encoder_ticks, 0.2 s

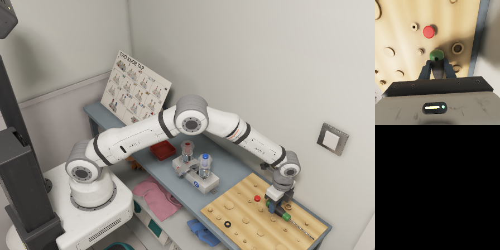R joints 44 54 72 0 54 -133, 537 -464 878, 0 0 -100, 100 -3 0, 32. Torso joints 513. Base. Camera -249 -807 1873, 54 57 -62, 74 -68 2
2551,2660,2870,2049,2666,539,32,513,0,0,2048

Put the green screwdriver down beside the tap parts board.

2551,2660,2870,2049,2665,539,48,513,0,0,2048
